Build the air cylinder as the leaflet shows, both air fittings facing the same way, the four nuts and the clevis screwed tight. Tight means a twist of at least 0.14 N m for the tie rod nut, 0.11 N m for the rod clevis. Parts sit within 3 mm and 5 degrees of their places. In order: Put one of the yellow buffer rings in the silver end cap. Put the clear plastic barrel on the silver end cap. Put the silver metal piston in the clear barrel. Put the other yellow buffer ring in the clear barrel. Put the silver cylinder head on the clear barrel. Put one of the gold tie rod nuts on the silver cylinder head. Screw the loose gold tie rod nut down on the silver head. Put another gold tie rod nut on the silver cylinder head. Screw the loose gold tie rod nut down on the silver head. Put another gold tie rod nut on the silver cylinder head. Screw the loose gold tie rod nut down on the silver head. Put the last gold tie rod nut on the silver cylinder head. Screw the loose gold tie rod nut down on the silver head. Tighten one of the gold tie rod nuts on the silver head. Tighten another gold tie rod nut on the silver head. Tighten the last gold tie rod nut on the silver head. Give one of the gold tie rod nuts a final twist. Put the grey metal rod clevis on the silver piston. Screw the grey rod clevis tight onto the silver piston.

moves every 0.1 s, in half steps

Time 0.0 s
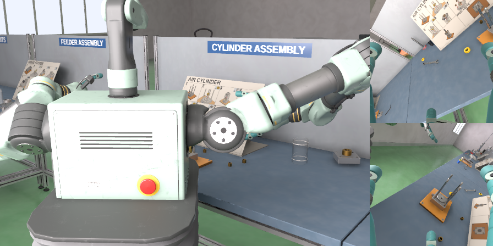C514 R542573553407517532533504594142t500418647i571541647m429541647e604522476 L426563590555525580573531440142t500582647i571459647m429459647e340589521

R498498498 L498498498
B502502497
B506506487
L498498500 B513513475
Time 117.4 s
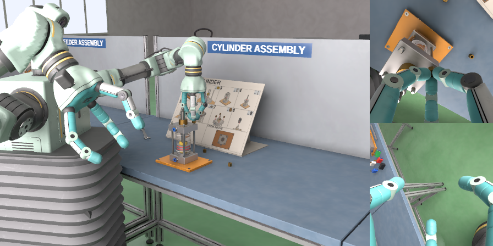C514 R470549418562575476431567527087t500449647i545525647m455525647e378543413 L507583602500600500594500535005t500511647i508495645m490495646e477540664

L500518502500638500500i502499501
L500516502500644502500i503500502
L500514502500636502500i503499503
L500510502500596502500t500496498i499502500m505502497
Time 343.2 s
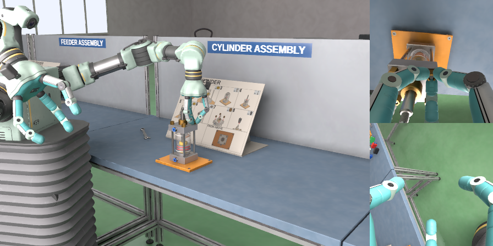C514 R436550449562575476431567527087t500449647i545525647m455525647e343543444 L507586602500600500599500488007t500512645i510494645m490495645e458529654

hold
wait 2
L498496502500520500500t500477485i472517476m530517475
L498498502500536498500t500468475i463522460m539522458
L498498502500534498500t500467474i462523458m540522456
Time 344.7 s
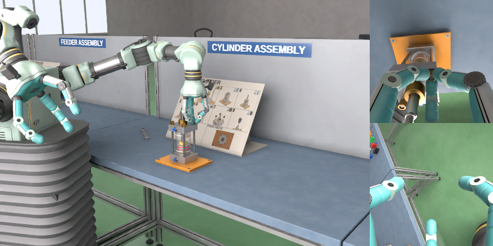C514 R436550449562575476431567528087t500449647i545525647m455525647e343543444 L507586602500600500596500471006t500511644i509494644m490495645e458528654

L496494502500512500500
L496494502500524500500
L496496502500522500500
hold
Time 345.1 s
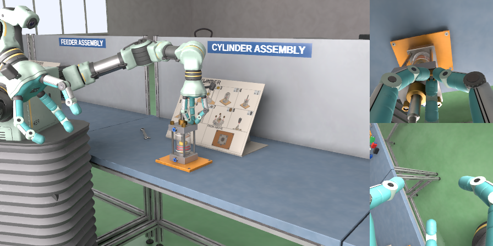C514 R436550449562575476431567527087t500449647i545525647m455525647e343543444 L507586602500600500592500461006t500511644i509494645m490495645e458528654

L496496504500504500500
hold
hold
L496496502500512500500
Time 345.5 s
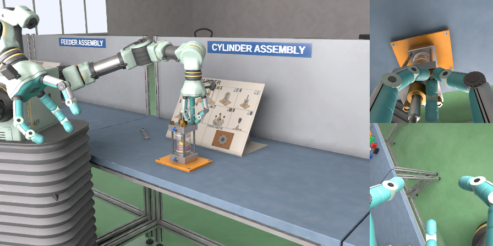C514 R436550449562575476431567528087t500449647i545525647m455525647e343543444 L507586602500600500591500459006t500511644i509494644m490495645e458528654

L496496502500522500500
L496496502500520500500
hold
L496496502i463524458m542519456
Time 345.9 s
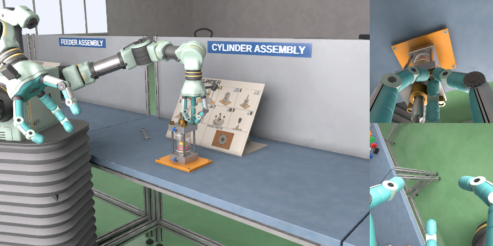C514 R436550449562575476431567527087t500449647i545525647m455525647e343543444 L507586602500600500587500451006t500511644i508493644m489497645e458528654

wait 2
L496494504t500482489i478515483m526511482
L496492504t500501500i499500500m501500500
Lt500501500i501499500m499500500
Lt500502500i502499500m498499500
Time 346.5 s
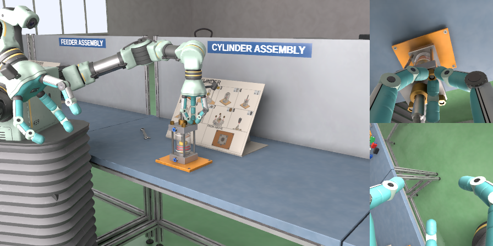C514 R436550449562575476431567528087t500449647i545525647m455525647e343543444 L507586602500600500587500451010t500514645i510492646m488496646e458528654

Lt500500499
Lm500500499
L498498502
L498496502
L498488502t500498499
L498480502500496500500
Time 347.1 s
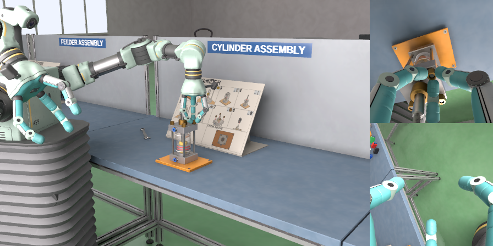C514 R436550449562575476431567528087t500449647i545525647m455525647e343543444 L507585602500600500587500450012t500514645i511492645m487496645e458527654

L498482502500472500500
L498490502500444500500t500501501i502500500m499498501
L498496502500424500500t500503502i503499501m498497501
L498498502500416500500t500504502i503499501m498496501
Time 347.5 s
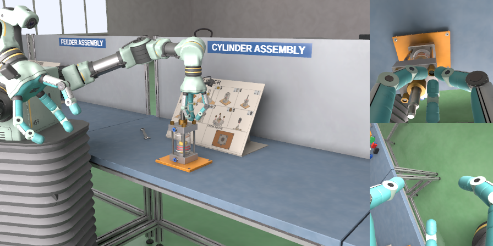C514 R436550449562575476431567528087t500449647i545525647m455525647e343543444 L507583602500600500597500476013t500514645i512492645m486495646e457526653

L498498504500414500500i503499501
L498498502500420500500t500502501
L496498502500444500500
hold
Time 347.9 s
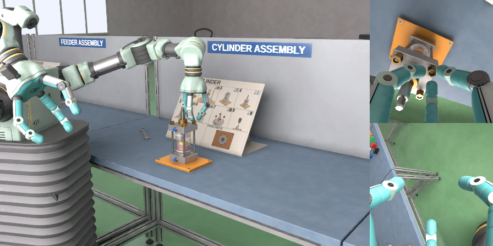C514 R436550449562575476431567527087t500449647i545525647m455525647e343543444 L507583602500600500597500523018t500517646i515491646m485492646e458527653

Lm500499500
hold
hold
L500502504500478498500
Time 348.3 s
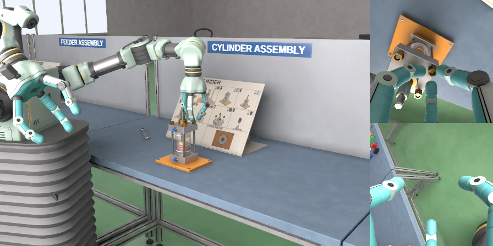C514 R436550449562575476431567528087t500449647i545525647m455525647e343543444 L506583602500600500596500527019t500518647i515491646m485491646e458527653

L500506504500458498500
L500512504498452500500
L500514502498460500500
L500510502500476500500
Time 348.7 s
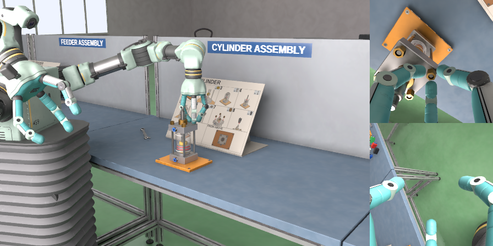C514 R436550449562575476431567528087t500449647i545525647m455525647e343543444 L507585602500600500586500551019t500518647i515491646m485491646e458529654

hold
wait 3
Li500499501
Lt500495500i496501500m503502500
hold
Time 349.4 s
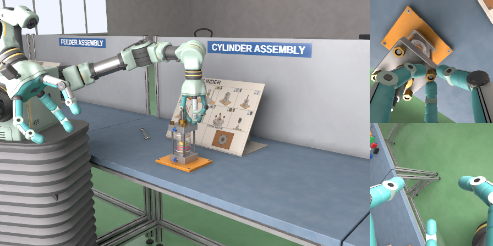C514 R436550449562575476431567528087t500449647i545525647m455525647e343543444 L507586602500600500585500553018t500517647i515492647m485491646e458529654

Lt500495500i495502500m504502500
Lt500496500i496502500m504502500
Lt500499499i499500499m501501499
Lt500492496i490506494m509506495
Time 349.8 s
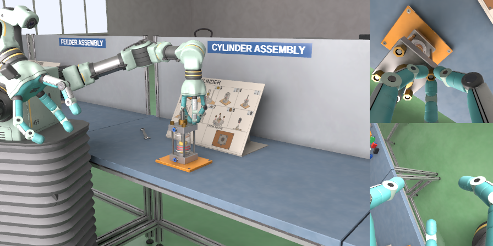C514 R436550449562575476431567528087t500449647i545525647m455525647e343543444 L507586602500600500585500553011t500513647i512493647m488493647e458529654

Lt500484490i480511486m519511487
Lt500479487i475515481m525514482
Lt500483490i478513484m521512485
Lt500486492i481511488m518510488
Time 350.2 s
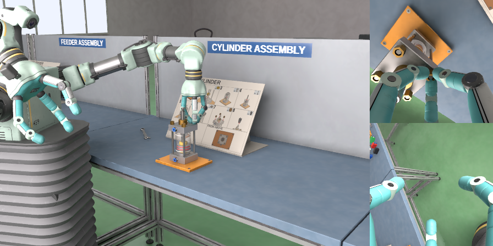C514 R436550449562575476431567527087t500449647i545525647m455525647e343543444 L507586602500600500585500553007t500511646i511494646m490494645e458530654

hold
hold
L498498502498518500500t500479487i473516479m526515480
L498498502500536500500t500476484i470517474m529517475
L498498502500534500500i470518474
